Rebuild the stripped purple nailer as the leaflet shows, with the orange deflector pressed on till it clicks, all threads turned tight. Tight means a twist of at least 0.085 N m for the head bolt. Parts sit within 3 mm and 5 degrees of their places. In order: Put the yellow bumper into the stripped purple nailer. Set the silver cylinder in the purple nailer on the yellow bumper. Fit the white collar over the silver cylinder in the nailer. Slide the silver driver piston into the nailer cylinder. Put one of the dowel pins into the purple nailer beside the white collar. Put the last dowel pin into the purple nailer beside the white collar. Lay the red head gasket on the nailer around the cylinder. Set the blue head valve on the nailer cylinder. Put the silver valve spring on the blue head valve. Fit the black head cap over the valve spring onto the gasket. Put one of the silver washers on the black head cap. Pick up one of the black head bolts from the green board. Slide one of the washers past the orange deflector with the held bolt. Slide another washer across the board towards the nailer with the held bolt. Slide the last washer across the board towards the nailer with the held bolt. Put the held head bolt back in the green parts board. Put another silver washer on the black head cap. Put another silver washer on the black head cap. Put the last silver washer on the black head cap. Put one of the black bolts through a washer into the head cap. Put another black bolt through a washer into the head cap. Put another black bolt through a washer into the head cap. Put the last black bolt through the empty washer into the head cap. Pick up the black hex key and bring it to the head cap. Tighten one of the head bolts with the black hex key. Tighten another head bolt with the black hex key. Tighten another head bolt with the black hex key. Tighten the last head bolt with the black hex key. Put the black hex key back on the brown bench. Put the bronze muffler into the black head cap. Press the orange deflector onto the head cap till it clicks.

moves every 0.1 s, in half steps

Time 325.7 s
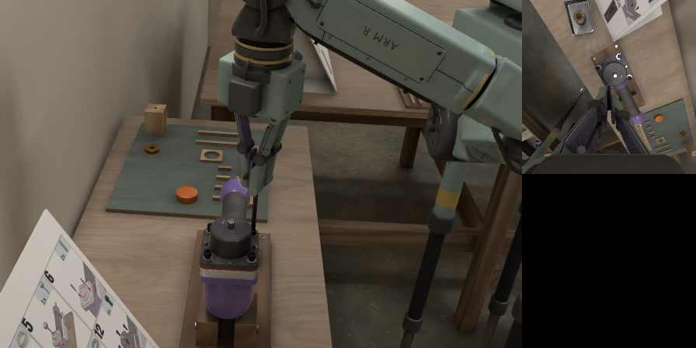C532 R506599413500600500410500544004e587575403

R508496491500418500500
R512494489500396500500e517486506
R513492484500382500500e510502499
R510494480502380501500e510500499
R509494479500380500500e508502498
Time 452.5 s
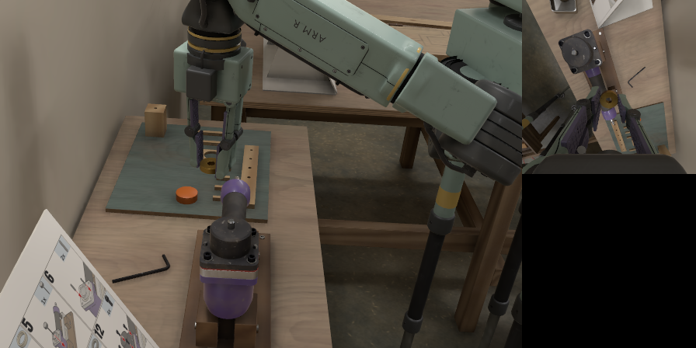C532 R493603427500600500406500534028e573578405

R531490408
R525496421
R519508441
R512520463e525498495
R505526482e521496497
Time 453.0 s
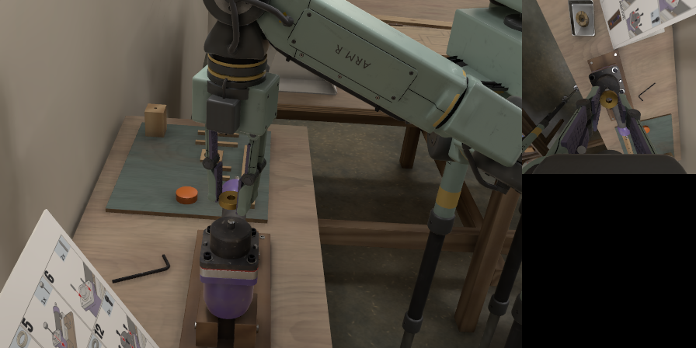C532 R499602409500600500406500534028e581580402

R502522494
R500514500
hold
hold
hold
R499506502
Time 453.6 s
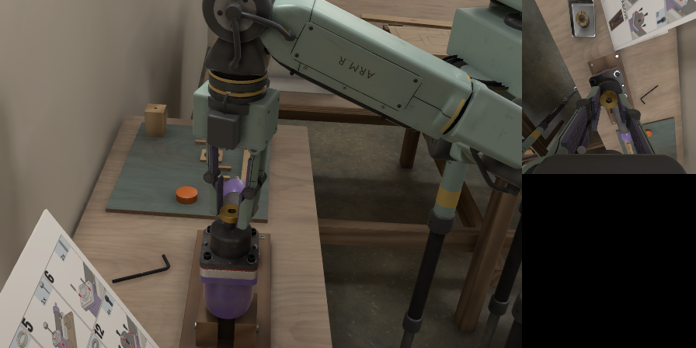C532 R499606408500600500406500534028e582580402

R501512503
R502516501
R500516500
R500514500
R500512500
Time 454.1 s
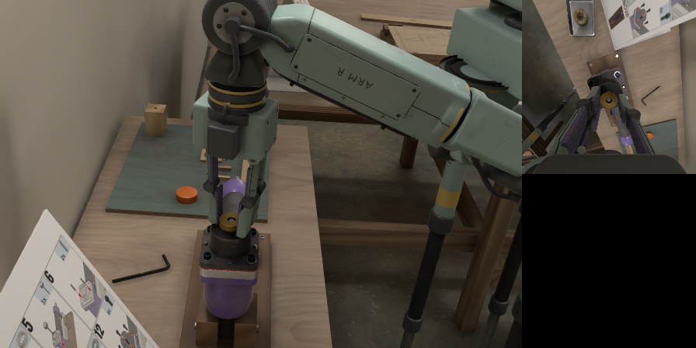C532 R499610408500600500406500534028e583582401

hold
R500502500
hold
hold
R500502500500500500512
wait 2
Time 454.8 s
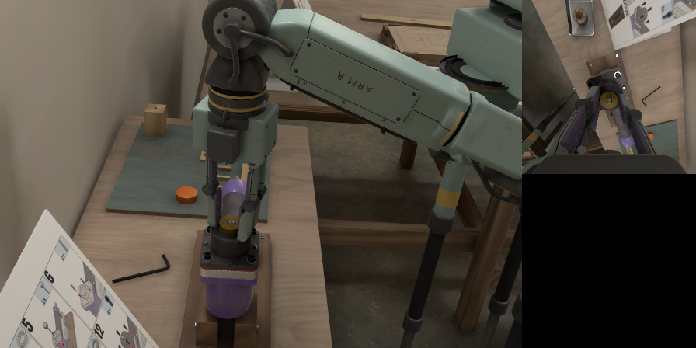C532 R499611408500600500406500534034e583582400

hold
hold
hold
R500494500
R500486500
R500478504500500500516
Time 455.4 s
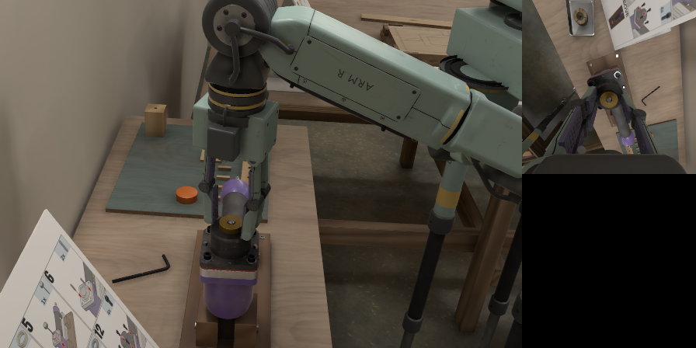C532 R499610408500600500406500534040e583582401

R497474512
R493478529
R486488551
R482498572
R479508589
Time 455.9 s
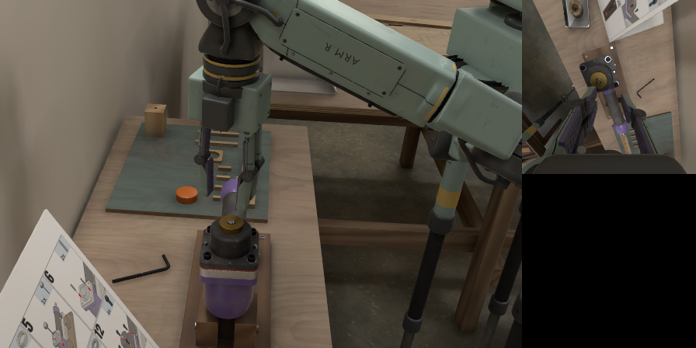C532 R497606416500600500406500534040e579578403

R477514599
R474518602
R474522602
R476522601
R476522601e453488525
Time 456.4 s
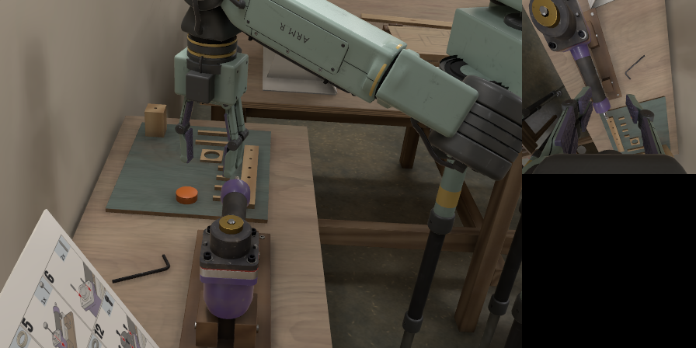C532 R490611445500600499406501534056e567576407

R476522601
R478524600
R476528601
R475534598e433518530
R477542595e428534530
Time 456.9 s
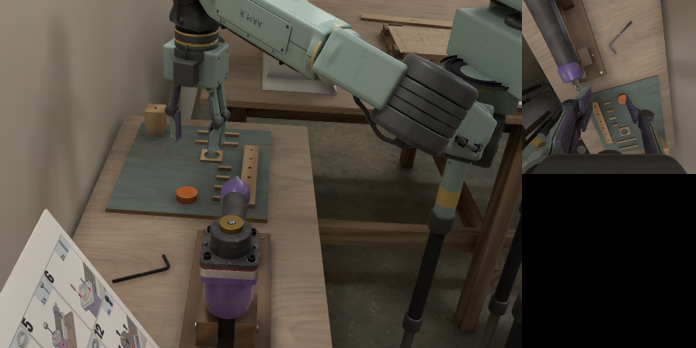C532 R483618472500600499406501534056e551575416

R480554587e437534528
R481566578e447528527
R485576564502500501500e457528522
R489584547e468532513
R493582529
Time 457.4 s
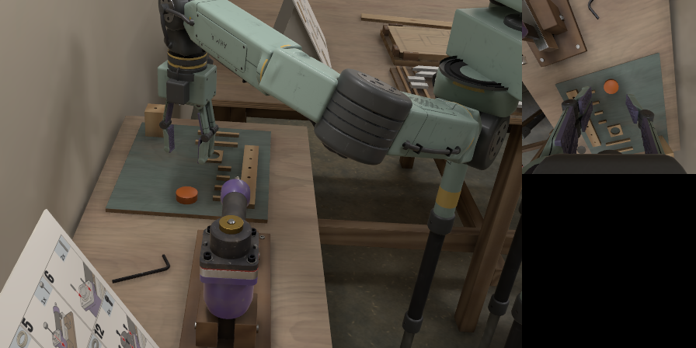C532 R479634490500600500406501534056e537584423

R496570514
R498552503
R500536500
R500520500
hold
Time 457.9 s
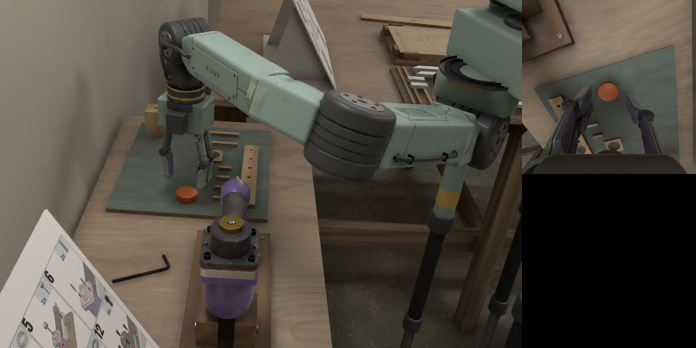C532 R478649493500600500406500534056e534589423

hold
hold
R502508501
R503518499
R501526498500502500500
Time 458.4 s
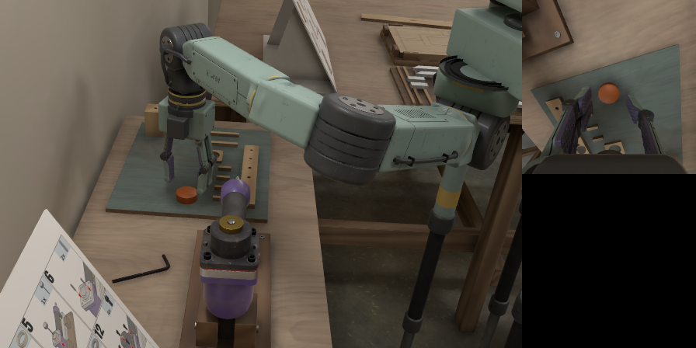C532 R478652493500600500406500534056e534590422

R500526500
R500522500
R502516501
R500510500
R500508500
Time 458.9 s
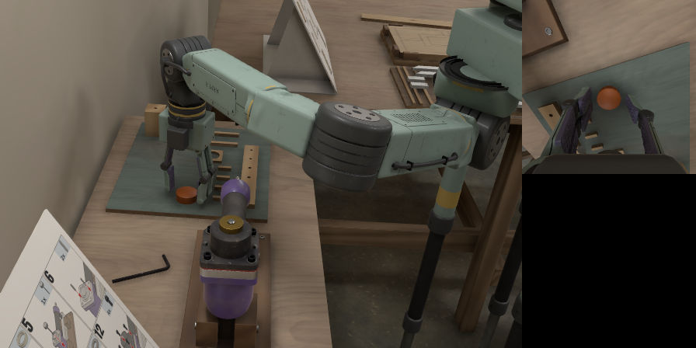C532 R478656493500600500406500534056e534593422

R500506500
hold
hold
R500500500500500500474
hold
hold
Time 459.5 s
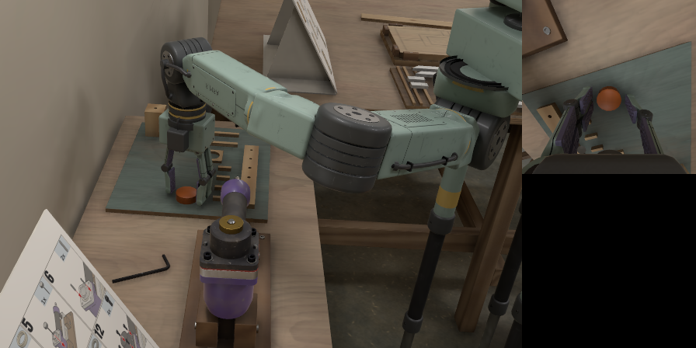C532 R478657493500600500406500534050e534593422

hold
hold
hold
hold
hold
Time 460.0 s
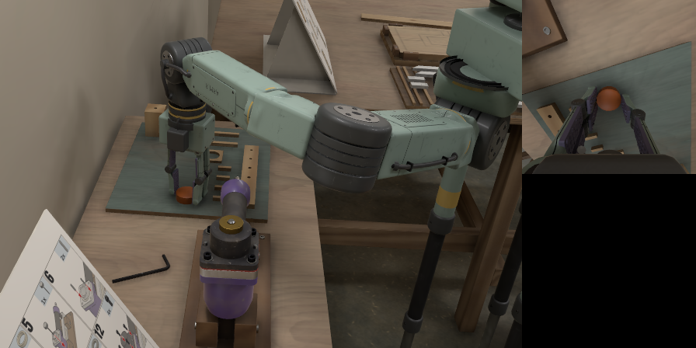C532 R478657493500600500406500534038e534593422

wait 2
R500490500
R500478500
R500460500
R501446498
R502428494
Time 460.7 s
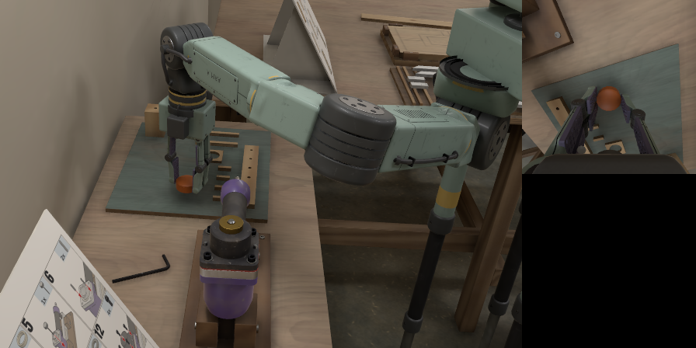C532 R478651493500600500406500534038e535589422

R501412487
R507406467
R513412447
R517422425
R520434413
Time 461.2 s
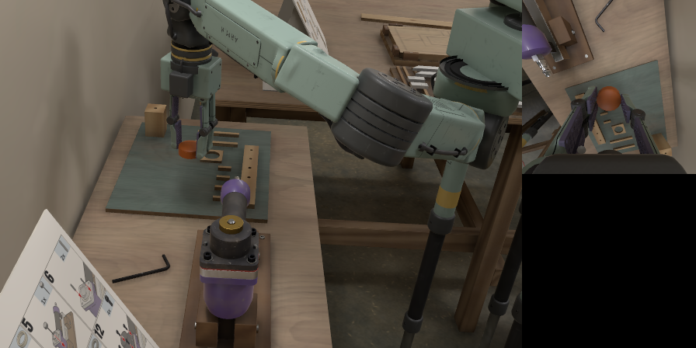C532 R481626482499600500406499535038e544580418

R522446407
R522452400
R524458396
R525462395
R524466399
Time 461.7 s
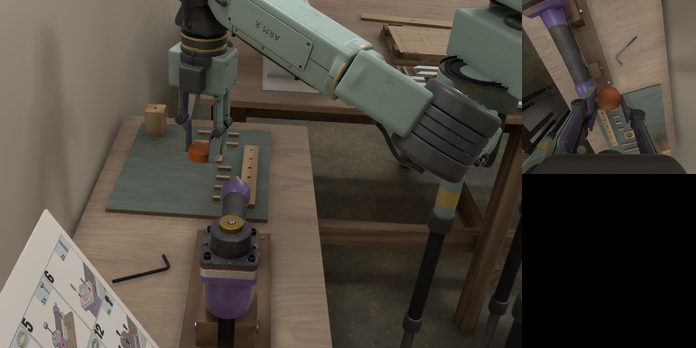C532 R487613455500600501406499535038e560579409

R523466398498498499500
R525464395
R525466395
R524466392
R523472398e540492493
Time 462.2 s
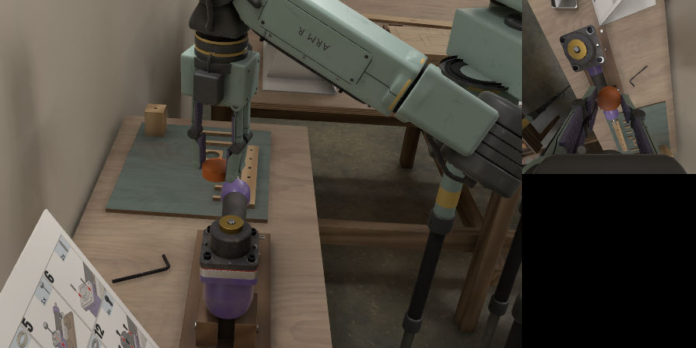C532 R494604428500600501406500534038e573580404

R523478405e545474500
R520486420e538474503
R514500442
R507514459
R503522481
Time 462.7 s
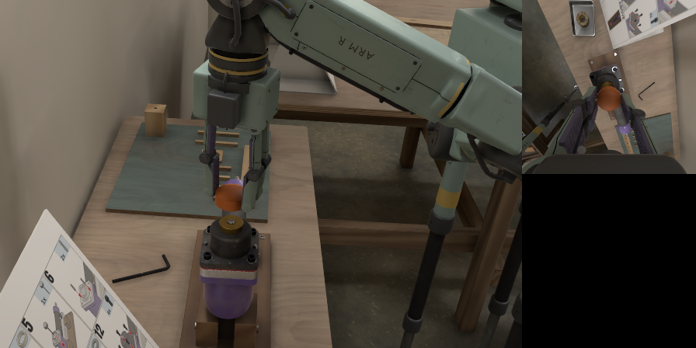C532 R499602409500600500406500534038e581578403

R502522494
R500514500
R499506502
hold
hold
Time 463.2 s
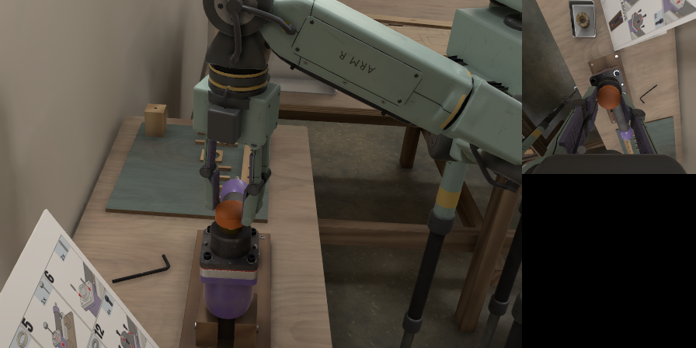C532 R499605408500600500406500534038e582579402

R501506503
R501512503
R502514501
R500512500
R500510500
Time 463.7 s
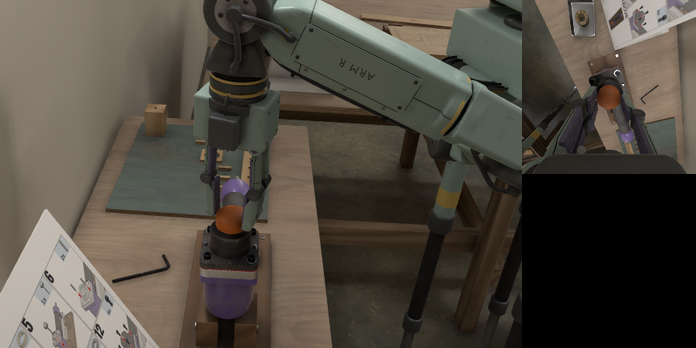C532 R499607408500600500406500534038e583580401

R500508500
R500506500
R500510500
R500512500
R500514500
R500516500
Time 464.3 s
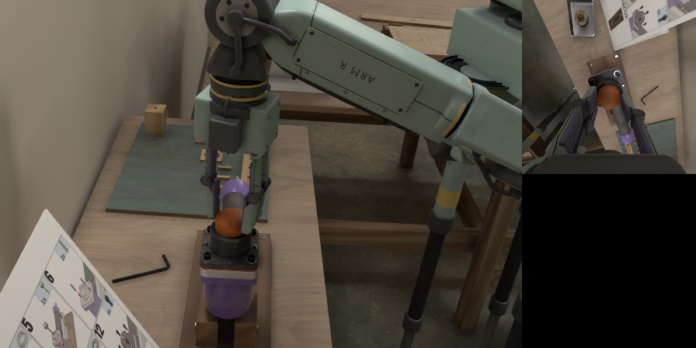C532 R499608408499600499406500534038e583581401

R500518500
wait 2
R500514500
R500508500
R500504500
R500500500
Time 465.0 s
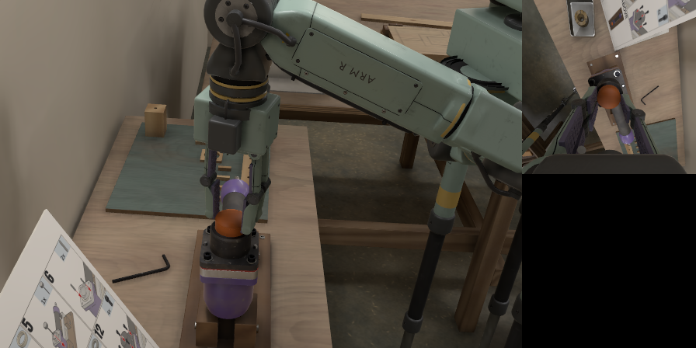C532 R499608408500600499406500534038e583581401

R500496500
R500492500
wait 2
R500496500
R500500500500500500512
hold
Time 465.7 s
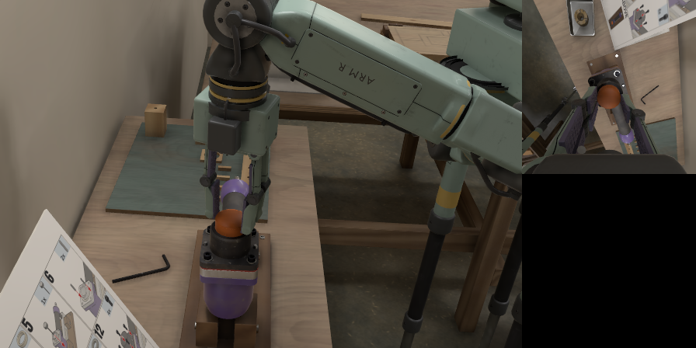C532 R499608408500600500406500534038e583581401

hold
hold
hold
hold
hold
hold
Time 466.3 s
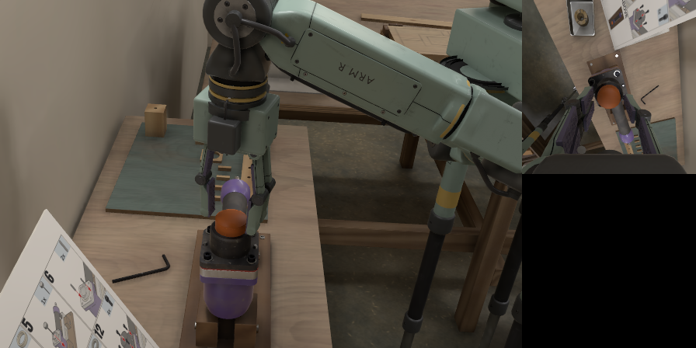C532 R499608408500600500406500534050e583581401

hold
R500492500
R501482503500500500540
R501472506500500500540
R501468510500500500540
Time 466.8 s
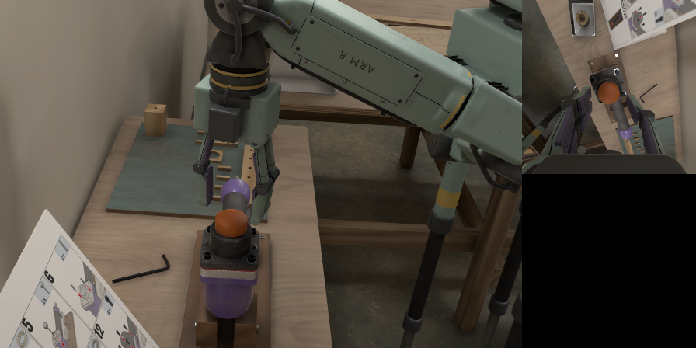C532 R499604409500600500406500534061e582579402

R504466527500500500540
R509472549500500500535
R512478570
R514484585
R516490594
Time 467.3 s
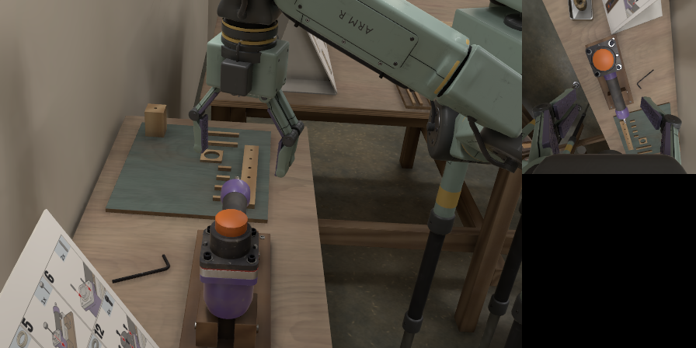C532 R502598425500600500406500534100e582574404

R515496591e500478512
R514502578
R512508562
R507514540
R503516521
